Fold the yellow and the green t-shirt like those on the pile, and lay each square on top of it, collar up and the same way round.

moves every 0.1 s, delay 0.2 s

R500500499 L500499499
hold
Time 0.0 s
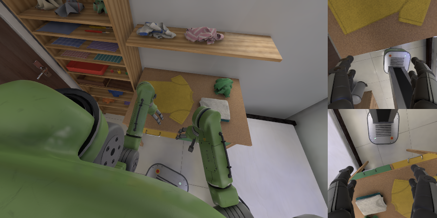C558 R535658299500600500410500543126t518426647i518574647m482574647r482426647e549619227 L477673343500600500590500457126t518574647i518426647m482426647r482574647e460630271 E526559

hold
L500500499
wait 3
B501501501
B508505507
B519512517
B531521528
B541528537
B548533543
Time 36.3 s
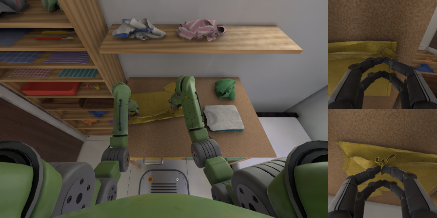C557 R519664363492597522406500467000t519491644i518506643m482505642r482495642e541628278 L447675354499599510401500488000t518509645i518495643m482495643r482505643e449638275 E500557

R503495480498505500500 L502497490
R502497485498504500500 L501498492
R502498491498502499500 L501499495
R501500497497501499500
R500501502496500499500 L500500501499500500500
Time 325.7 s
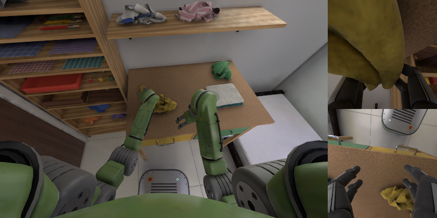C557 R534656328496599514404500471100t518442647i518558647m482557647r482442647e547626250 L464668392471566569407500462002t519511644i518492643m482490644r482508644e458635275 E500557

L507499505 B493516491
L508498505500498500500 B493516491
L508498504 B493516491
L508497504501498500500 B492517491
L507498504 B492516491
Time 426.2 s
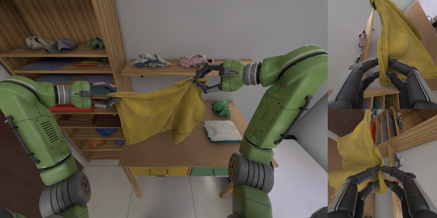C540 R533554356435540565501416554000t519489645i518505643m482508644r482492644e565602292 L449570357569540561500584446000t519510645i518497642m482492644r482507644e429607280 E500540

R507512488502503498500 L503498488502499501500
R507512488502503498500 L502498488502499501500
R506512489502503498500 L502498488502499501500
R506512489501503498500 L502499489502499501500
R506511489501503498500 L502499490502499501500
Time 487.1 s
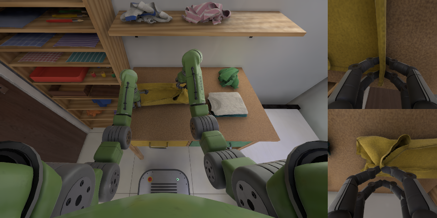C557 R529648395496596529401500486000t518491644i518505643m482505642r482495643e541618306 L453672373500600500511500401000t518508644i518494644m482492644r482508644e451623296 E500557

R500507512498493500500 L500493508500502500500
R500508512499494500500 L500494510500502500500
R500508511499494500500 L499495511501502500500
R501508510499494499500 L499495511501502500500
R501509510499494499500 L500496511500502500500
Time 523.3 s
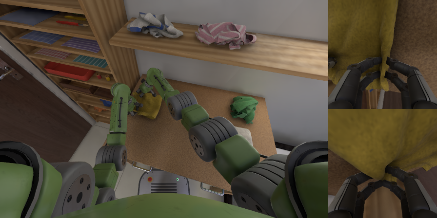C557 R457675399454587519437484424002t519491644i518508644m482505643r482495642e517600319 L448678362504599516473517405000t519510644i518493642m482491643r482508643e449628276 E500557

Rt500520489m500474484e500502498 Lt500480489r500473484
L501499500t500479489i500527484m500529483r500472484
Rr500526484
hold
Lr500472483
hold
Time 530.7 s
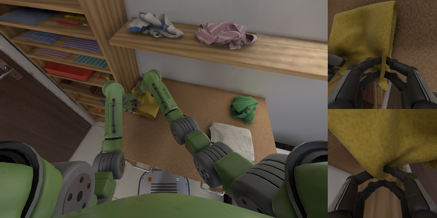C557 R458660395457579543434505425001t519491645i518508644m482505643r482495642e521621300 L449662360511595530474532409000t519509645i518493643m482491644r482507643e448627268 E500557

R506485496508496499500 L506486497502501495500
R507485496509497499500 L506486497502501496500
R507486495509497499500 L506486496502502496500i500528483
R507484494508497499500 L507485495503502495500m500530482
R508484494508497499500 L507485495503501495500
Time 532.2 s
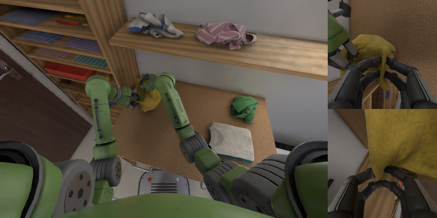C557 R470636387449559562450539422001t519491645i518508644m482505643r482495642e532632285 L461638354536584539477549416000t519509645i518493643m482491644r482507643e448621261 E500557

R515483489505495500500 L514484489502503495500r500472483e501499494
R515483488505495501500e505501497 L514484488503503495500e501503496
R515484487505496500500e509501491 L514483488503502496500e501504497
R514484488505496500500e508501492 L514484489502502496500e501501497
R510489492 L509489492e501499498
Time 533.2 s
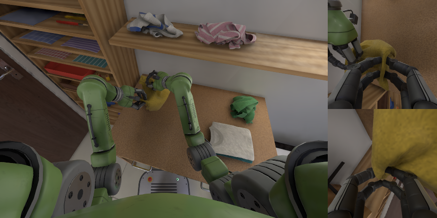C557 R480623380442551563458548423001t519491645i518508644m482505643r482495642e538634279 L471626347547578542478556420000t519509645i518493643m482491644r482507643e449621258 E500557

hold
hold
hold
hold
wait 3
R500499499
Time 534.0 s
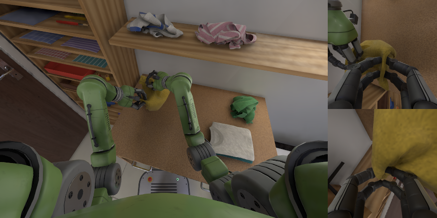C557 R480623380442551563458548423001t519491645i518508644m482505643r482495642e538634279 L470626347547578542478556420000t519509645i518493643m482491644r482507643e449621257 E500557

R498499500500499500500 L499499500 B499500498
R496499502 L498499502500499500500 B497501496
R495499503500499500500 L497499503 B495501494
R494499504501498500500 L495499503501498500500 B493502492
R492499505501498500500 L494499504501498500500 B491502490
R490499506500498500500 L493499505500498500500 B490502489
R488498507500497500500 L492499506500497500500 B489502487
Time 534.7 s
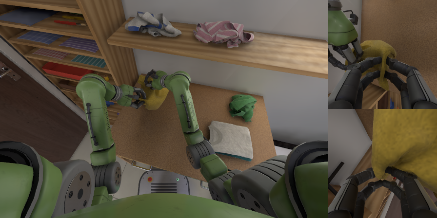C557 R477623381440551562460548422001t519491645i518508644m482505643r482495642e536633281 L468626348546578543479557420000t519509645i518493643m482491644r482507643e448621258 E500557

R488499509500497500500 L491499507500497500500 B488503485
R487500510501497500500 L490500508500497500500 B487504484
R485499510501497500500 L488499509501496500500 B486504483
R484499510500496500500 L487499508501496500500 B485503482
R484498510500496500500 L487499508500496500500 B484503481
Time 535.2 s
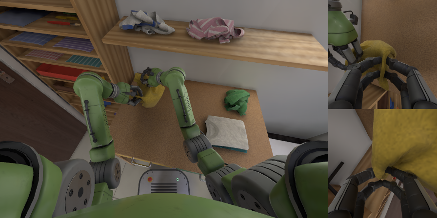C557 R470624386437551559464548420001t519491645i518508644m482505643r482495642e533630287 L464626353544578545484556419000t519509645i518493643m482491644r482507643e447620262 E500557

R484499510500496501500 L488499509500496500500 B483504481
R483499509501496501500 L488499509501496501500 B483504481
R482499509501496500500 L486500509500496501500 B484504481
R482499510500496500500 L486499509500496500500 B484504480
R483499510500496500500 L487499509500496500500 B484504481
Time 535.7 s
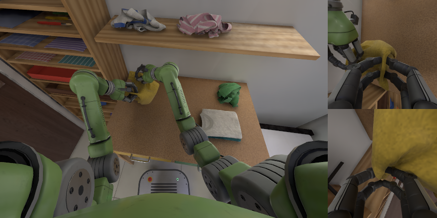C557 R461623392433551554470548418001t519491645i518508644m482505643r482495642e529625294 L456626359541578548489556418000t519509645i518493643m482491644r482507643e445620266 E500557

R483499509500496500500 L487499508501496500500 B484504481
R484498507501497500500 L488499506501496500500 B485504482
R485498506501497500500 L489499506501496500500 B486503483
R486499506500497500500 L489499506500497500500 B487503485
R488499506500497500500 L491499505500497500500 B488503486
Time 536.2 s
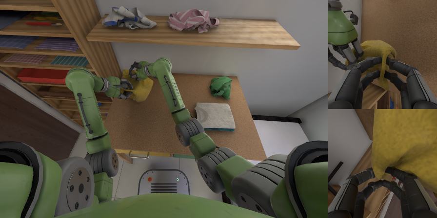C557 R451623397429551549476548416001t519491645i518508644m482505643r482495642e525620301 L449626363537577551495557418000t519509645i518493643m482491644r482507643e444619269 E500557

R489499506 L492499505500497501500 B490503487
R490499504500498500500 L493499504 B491502489
R492499503 L494498503500498500500 B492502491
R495499502501498500500 L496499501 B494501493
R497498500 L497498500501499500500 B496501495
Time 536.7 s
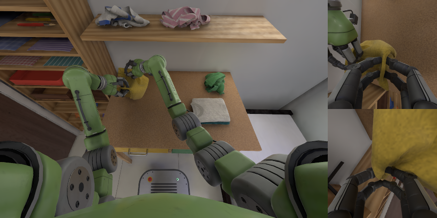C557 R445623401427551546480548414001t519491645i518508644m482505643r482495642e522615305 L444626367535578552499556417000t519509645i518493643m482491644r482507643e442618271 E500557

R498498500 L499499500 B497501497
hold
hold
L501499499
hold
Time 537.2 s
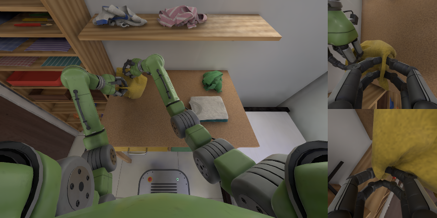C557 R443623401427551545481549415001t519491645i518508644m482505643r482495642e521614306 L443626367534577553500557418000t519509645i518493643m482491644r482507643e442619272 E500557

R502499499
hold
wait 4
R502498498 L502498498
R508495492 L508495492
R514492486 L514492486
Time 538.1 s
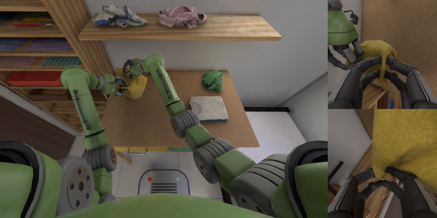C557 R443623401427551545481548415001t519491645i518508644m482505643r482495642e521614306 L443626367534578553500557418000t519509645i518493643m482491644r482507643e442618272 E500557

R518490483 L517491483
R519490483 L518491483
R518491484 L519492484e505501491
R518492486 L519493486e505504494
R519493488 L519493487e504503494
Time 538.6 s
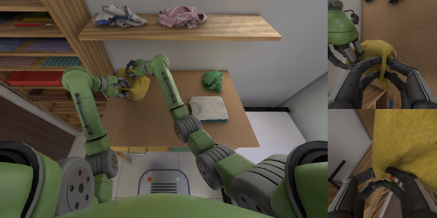C557 R450620394427551546481549415001t519491645i518508644m482505643r482495642e525620301 L450622361534577554500557418000t519509645i518493643m482491644r482507643e445619266 E500557

R519493488 L519493488e504501494
R520493489 L520494489e504499494
R521494490499500500500 L521495490e504501495
R521494492 L521495491
R522496493 L521496492
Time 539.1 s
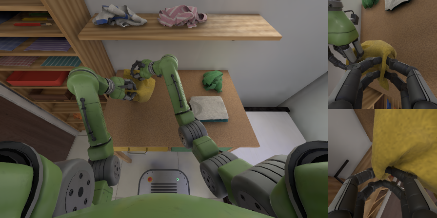C557 R460616388427551546481549415001t519491645i518508644m482505643r482495642e530623297 L460619355534577553500557418000t519509645i518493643m482491644r482507643e448620262 E500557

R522496493 L521496493e504501499
R522496494e506501499 L522496494e504505504
R522496494e510501496 L523496494e504504503
R523496495 L523495495e504500501
R523496495 L523497495e504499500
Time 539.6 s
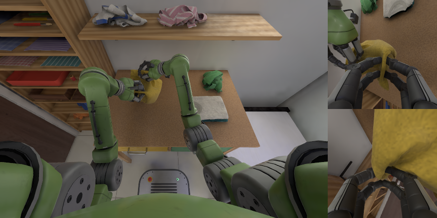C557 R471614385427551545481548414001t519490645i518508644m482505643r482495642e536624295 L471617351534578553500557418000t519509645i518493643m482491644r482507643e450620262 E500557

R523498496 L524498495e504500501
R523498497 L524498496e505500503
R522498498 L522497497e505500504
R515498499 L514498498e503500503
Le501500502
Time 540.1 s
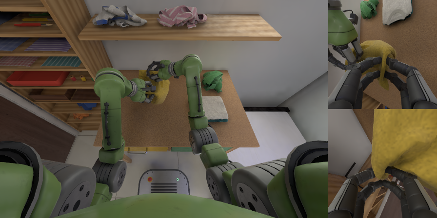C557 R484613384427551545481548414001t519490645i518508644m482505643r482495642e541625293 L484616350534578553500556417000t519509645i518493643m482491644r482507643e452621262 E500557

hold
L499499499
hold
hold
hold
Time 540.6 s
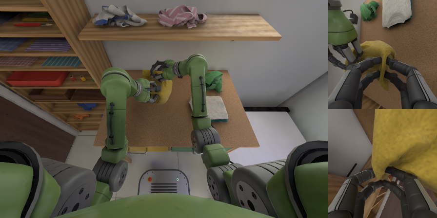C557 R486613384427551545481548414001t519490645i518508644m482505643r482495642e541625293 L486616350534578553500557418000t519509645i518493643m482491644r482507643e453621262 E500557

hold
hold
hold
hold
hold
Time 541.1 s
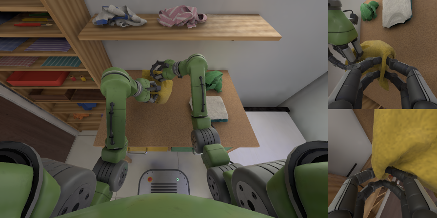C557 R486613384427551545481548414001t519490645i518508644m482505643r482495642e541625293 L485616350534578553500557418000t519509645i518493643m482491644r482507643e452621262 E500557

hold
hold
hold
hold
hold
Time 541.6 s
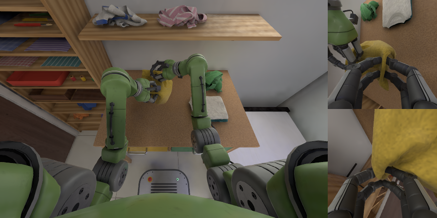C557 R486613384427551545481548414001t519490645i518508644m482505643r482495642e541625293 L485616350534578553500557418000t519509645i518493643m482491644r482507643e452621262 E500557

hold
hold
hold
hold
hold
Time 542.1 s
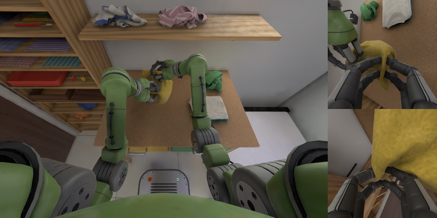C557 R486613384427551545481548414001t519490645i518508644m482505643r482495642e541625293 L485616350534578553500557418000t519509645i518493643m482491644r482507643e453621262 E500557

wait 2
R502500498 L502500498504500500500
R504500499 L504500498508499501500
R505499499 L505500498509499501500
R505499499 L505499498509499501500
R504499499 L505500498510499501500
R504499499 L505500497510499501500
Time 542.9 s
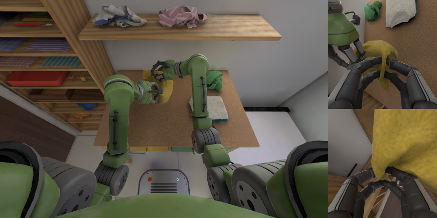C557 R487613384427551545481548414001t519490645i518508644m482505643r482495642e542625293 L487616350532571562500566425000t519509645i518493643m482490644r482507643e452626259 E500557

R505499499 L505500497510498501500
R505499499 L505500498510498501500
R505499499 L505500498509499501500
R504500499 L504500498509499501500
R504500498 L505500498510499501500
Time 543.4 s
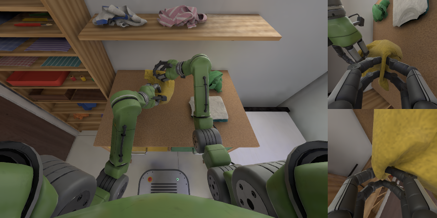C557 R490613384427551545481548414001t519490645i518508644m482505643r482495642e543625293 L490616349529560575500578437000t519509644i518492644m482490644r482507643e451633252 E500557

R504499498 L505500498510499501500
R505499499 L505500498509498501500
R505499499 L504500498509498501500
R505499499 L504500498510499501500
R504499499 L504500498510499501500
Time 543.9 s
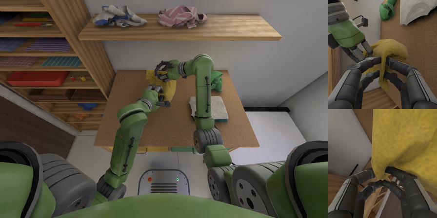C557 R492613384427551545481548414001t519490645i518508644m482505643r482495642e544625292 L492616349526547584500587451000t519508644i518492644m482490644r482507643e448637246 E500557

L503500498
hold
hold
hold
hold
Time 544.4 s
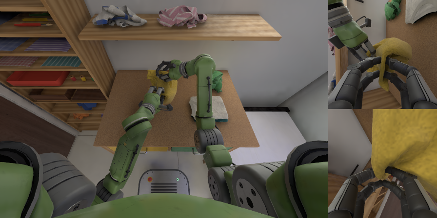C557 R493613384427551545481548414001t519490645i518508644m482505643r482495642e544625292 L493616349525540588500591459000t519508644i518492644m482490645r482507643e446639243 E500557

hold
hold
hold
hold
hold
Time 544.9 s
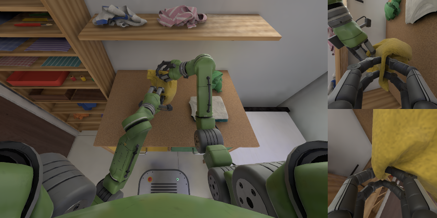C557 R493613384427551545481548414001t519490645i518508644m482505643r482495642e544625292 L493616349525540588500591459000t519508644i518492644m482490645r482507643e446639243 E500557

hold
hold
B500499500
B500491500
R500499499 B501478500
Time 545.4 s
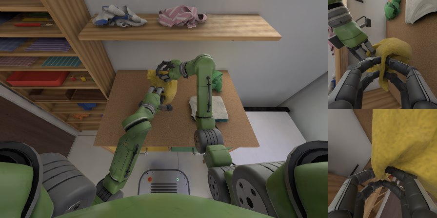C557 R493613384427551545481548414001t519490645i518508644m482505643r482495642e545625292 L493616349525540588500591459000t519508644i518492644m482490645r482507643e446639243 E500557

B502464500
B502454499
B502446499
B502443499
B502445500
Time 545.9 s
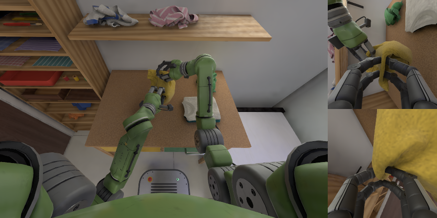C557 R494613384427551545481548414001t519490645i518508644m482505643r482495642e545625292 L494616349525540588500591459000t519508644i518492644m482490645r482507643e446639243 E500557

B502452499
B502462499
B501476500
B500490500
hold
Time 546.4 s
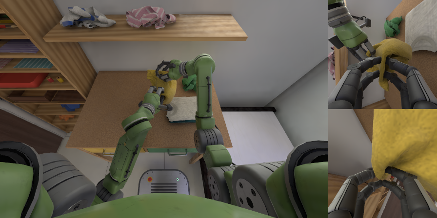C557 R492613384427551545480548414001t519490645i518508644m482505643r482495642e542625292 L492616349524540588500591459000t519508644i518492644m482490645r482507643e443639243 E500557

hold
hold
hold
hold
hold
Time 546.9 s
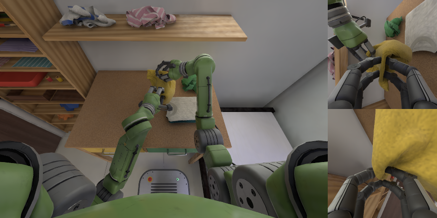C557 R493613384427551545481548414001t519490645i518508644m482505643r482495642e545625293 L493616349525540588500591459000t519508644i518492644m482490645r482507643e447639243 E500557

hold
hold
hold
hold
hold
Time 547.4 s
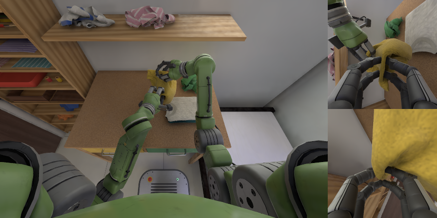C557 R493613384427551545481548414001t519490645i518508644m482505643r482495642e545625292 L493616349525540588500591459000t519508644i518492644m482490645r482507643e446639243 E500557

hold
hold
hold
hold
hold
